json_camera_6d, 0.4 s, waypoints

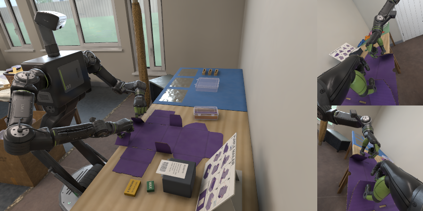R -170 149 1074, 23 63 74, 62 -69 39, 17, tips 17 24 107, 17 68 107, 6 43 74, -10 39 65, -21 38 59. L -129 79 1159, -2 100 9, -9 -9 99, 14, tips 17 -26 107, 17 -67 108, 6 -44 72, -10 -41 63, -21 -40 58. Base. Camera 658, -8 -88 -46
{"right": {"position": [-0.170, 0.149, 1.074], "rotation": [-0.753, -0.369, 0.545, 0.616, -0.687, 0.385], "gripper": 0.017, "thumb": [0.017, 0.024, 0.107], "index": [0.017, 0.068, 0.107], "middle": [0.006, 0.043, 0.074], "ring": [-0.010, 0.039, 0.065], "little": [-0.021, 0.038, 0.059]}, "left": {"position": [-0.129, 0.079, 1.159], "rotation": [-0.996, -0.010, -0.094, -0.093, -0.087, 0.992], "gripper": 0.014, "thumb": [0.017, -0.026, 0.107], "index": [0.017, -0.067, 0.108], "middle": [0.006, -0.044, 0.072], "ring": [-0.010, -0.041, 0.063], "little": [-0.021, -0.040, 0.058]}, "base": [0.000, 0.000, 0.000]}

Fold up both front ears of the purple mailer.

{"right": {"position": [-0.168, 0.115, 1.050], "rotation": [-0.740, -0.357, 0.570, 0.643, -0.624, 0.444], "gripper": 0.028, "thumb": [0.017, 0.015, 0.106], "index": [0.016, 0.076, 0.107], "middle": [0.006, 0.044, 0.074], "ring": [-0.010, 0.040, 0.065], "little": [-0.021, 0.039, 0.059]}, "left": {"position": [-0.067, 0.024, 1.171], "rotation": [-0.996, 0.029, -0.084, -0.088, -0.172, 0.981], "gripper": 0.018, "thumb": [0.018, -0.024, 0.107], "index": [0.017, -0.070, 0.108], "middle": [0.006, -0.044, 0.075], "ring": [-0.010, -0.040, 0.066], "little": [-0.021, -0.039, 0.060]}, "base": [0.000, 0.000, 0.000]}
